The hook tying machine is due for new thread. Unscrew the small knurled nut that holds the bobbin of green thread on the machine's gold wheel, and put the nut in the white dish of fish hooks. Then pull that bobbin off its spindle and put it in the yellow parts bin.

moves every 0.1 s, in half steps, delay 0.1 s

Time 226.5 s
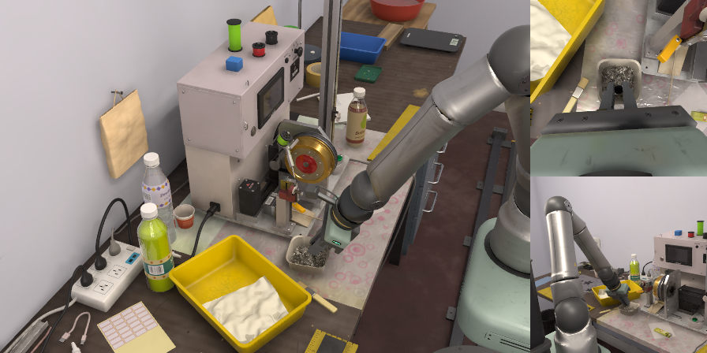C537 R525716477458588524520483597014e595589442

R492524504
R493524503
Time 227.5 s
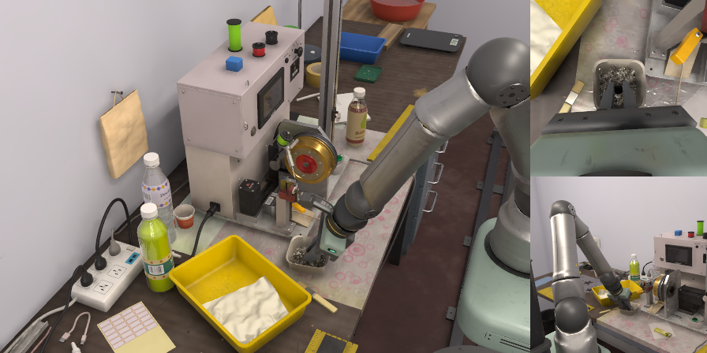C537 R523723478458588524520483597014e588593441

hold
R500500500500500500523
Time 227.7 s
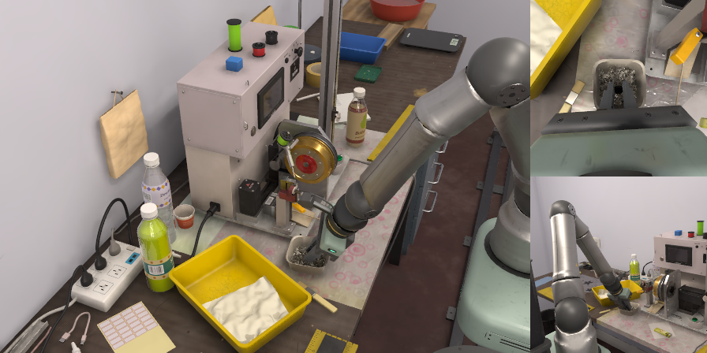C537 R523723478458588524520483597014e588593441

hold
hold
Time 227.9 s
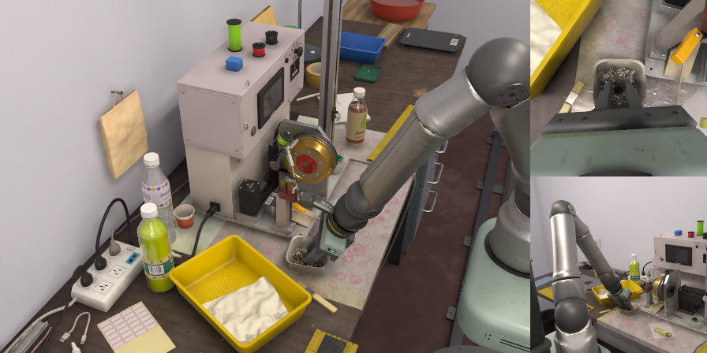C537 R523723478458588524520483597036e588593441

hold
R501492498
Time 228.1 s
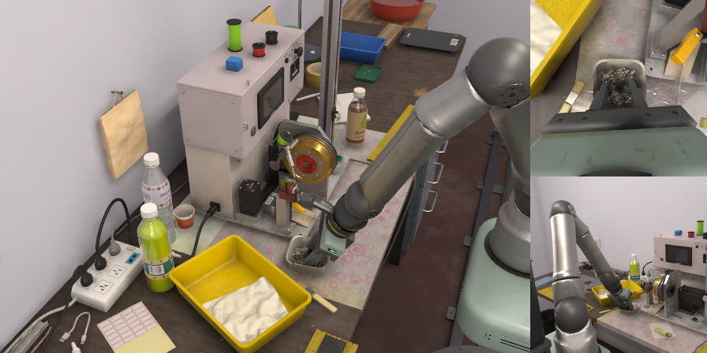C537 R523723478458588524520483597037e588593441

R507478497
R513458494
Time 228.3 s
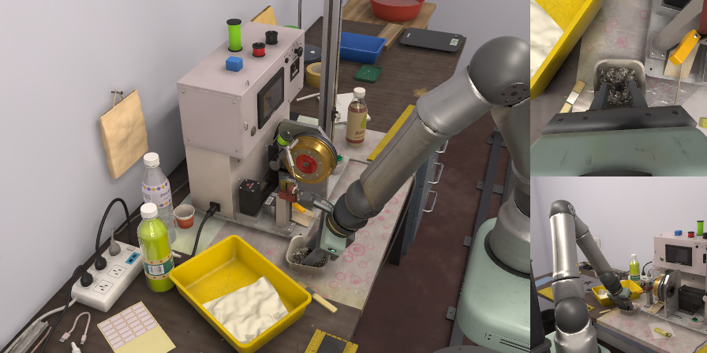C537 R524721478458588524520483597037e589593441

R518438490499500502500
R519422496498502506500
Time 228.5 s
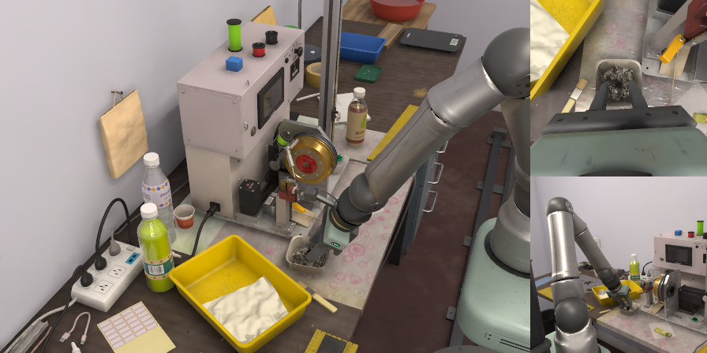C537 R525716477458587524520483597037e593590442

R517412507499506512500
R514412519498508513500
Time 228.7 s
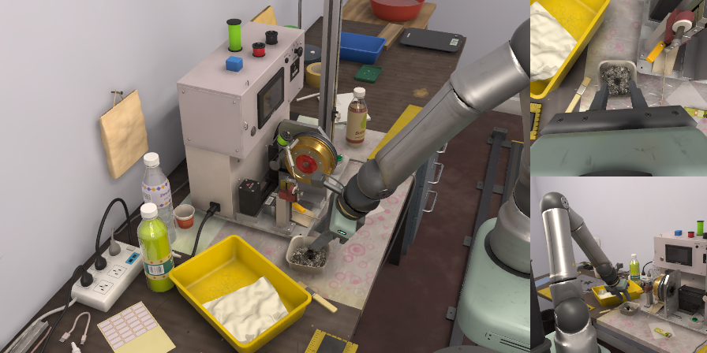C537 R527706477455586524521485596037e603585444

R508420534498506513500
R502426547500506514500
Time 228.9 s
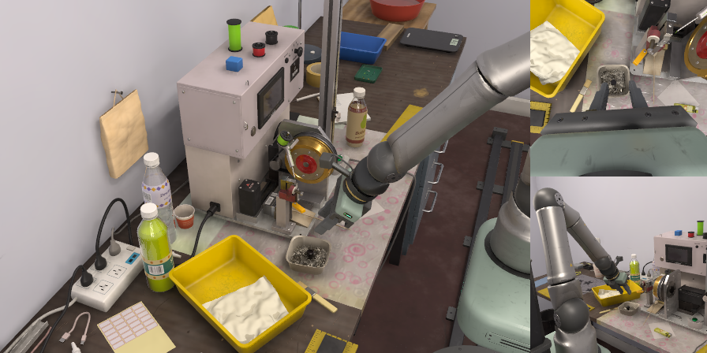C537 R529697479451584524525487596037e613581446

R498432554500508514500
R496436560499508516500
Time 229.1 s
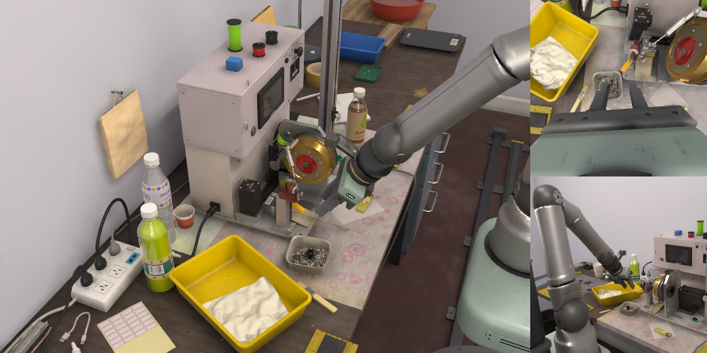C537 R529689485447581525528488595037e620579450

R494440568499508516500
R491440571499508516500
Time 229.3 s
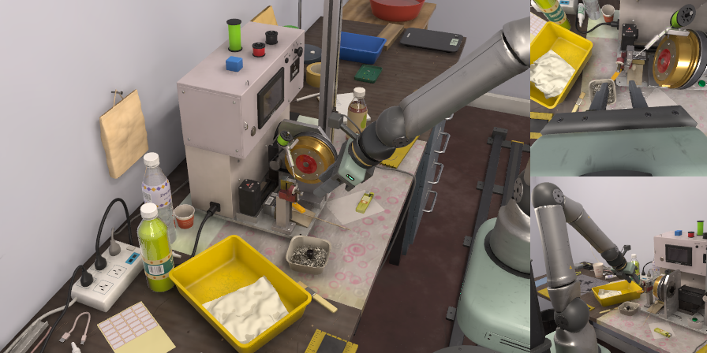C537 R528682492443578526531491595037e626577454

R489442574499508516500
R488444576499508516500
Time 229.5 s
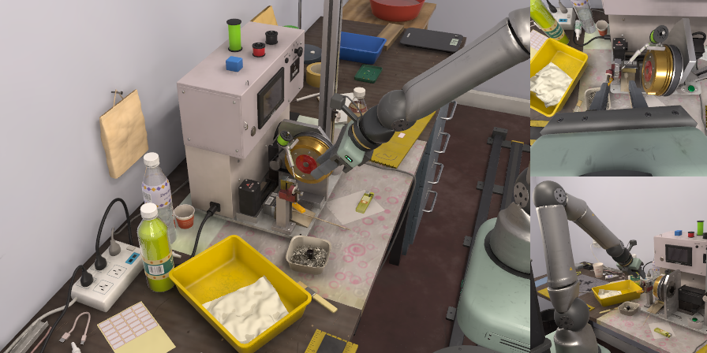C537 R527676499440575527534494594037e629576458

R486448579499508516500
R475464584500508514500
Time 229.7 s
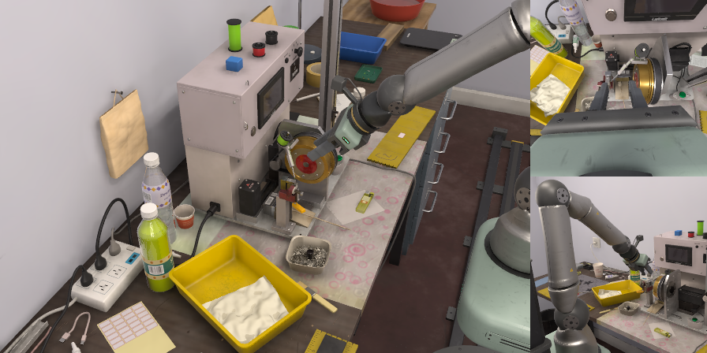C537 R526670508436571528537496593037e632576463

R462484587500508514500
R461506570501506510500
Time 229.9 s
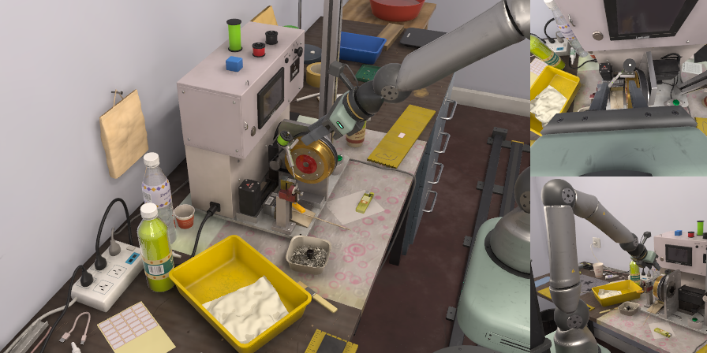C537 R522667517433568530540499592037e631576467

R467524538
R470532521
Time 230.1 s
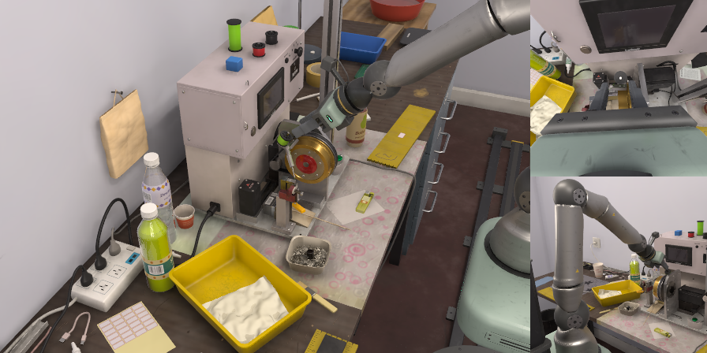C537 R518668523432566531541500591037e626576474

R471532515
R478530512e466510526
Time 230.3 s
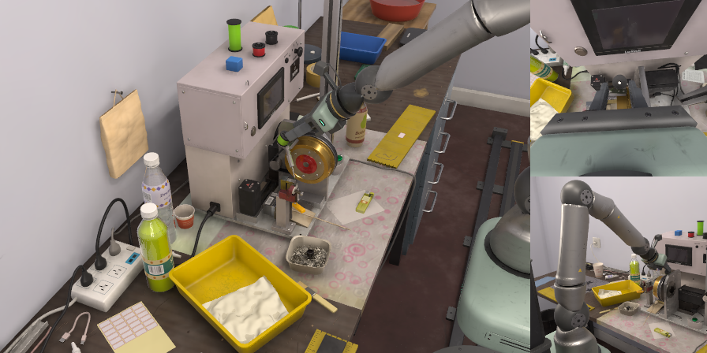C537 R514672525432566531541500591037e621577477

R481526511e472510527
R483524511e475508520
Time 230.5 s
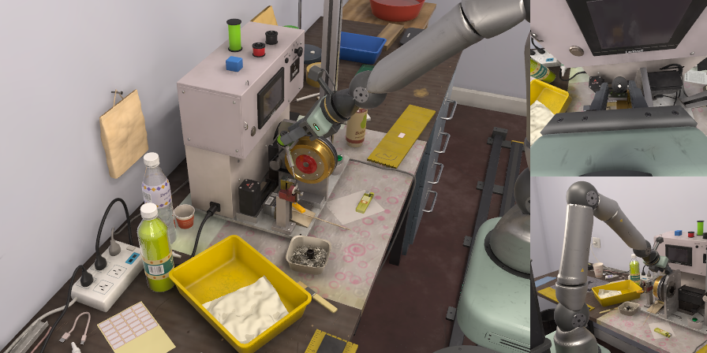C537 R512675526432566531541500591037e617578480

R492518502e483504511
R504512498e497502505
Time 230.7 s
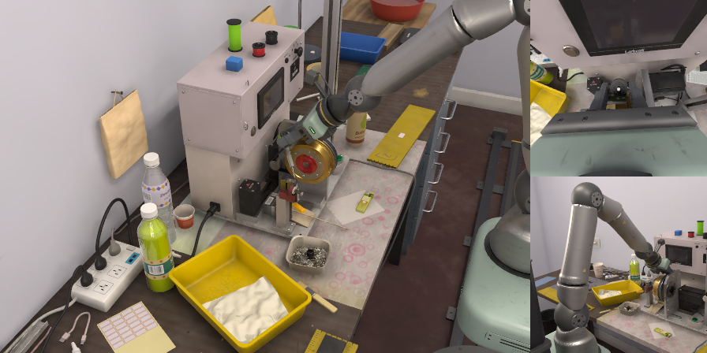C537 R510678527432566531541500591037e614580482

R508506496e502500501
hold
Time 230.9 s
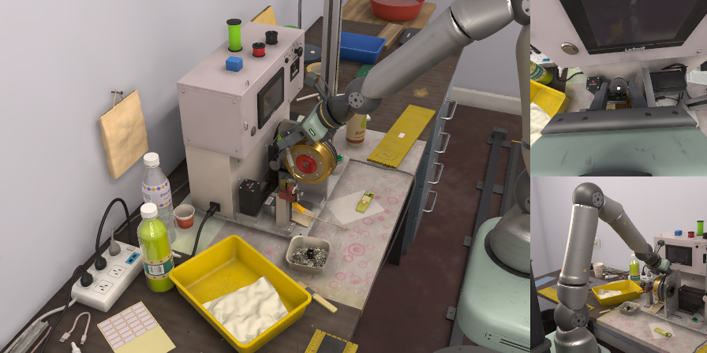C537 R510678527431565531541500591037e613580483

hold
R504506498
